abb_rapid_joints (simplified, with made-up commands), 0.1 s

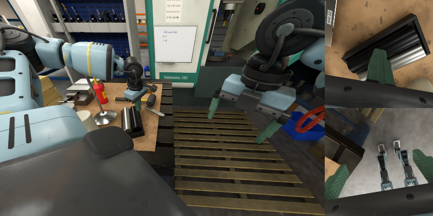R joints 130 2 -81 83 -73 102 -96, 428 58 1155, 0 0 -100, 0 -100 0, 110. L joints 8 114 7 117 -74 74 -44, 384 447 1021, -1 5 -100, -96 -28 -1, 0. Torso joints 447. Camera 153 59 1372, 57 54 -63, 69 -73 0
T_ROB_R: MoveAbsJ [129.9,2.3,-80.5,82.7,-73.1,101.9,-96.4], v10, fine, tool0;
T_ROB_R: g_MoveTo 110.0;
T_ROB_L: MoveAbsJ [8.4,114.2,6.6,117.2,-74.4,74.4,-44.4], v10, fine, tool0;
T_ROB_L: g_MoveTo 0.0;
Set_torso [446.7];

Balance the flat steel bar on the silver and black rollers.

T_ROB_L: MoveAbsJ [6.6,114.8,7.7,116.2,-74.1,73.9,-45.1], v80, fine, tool0;
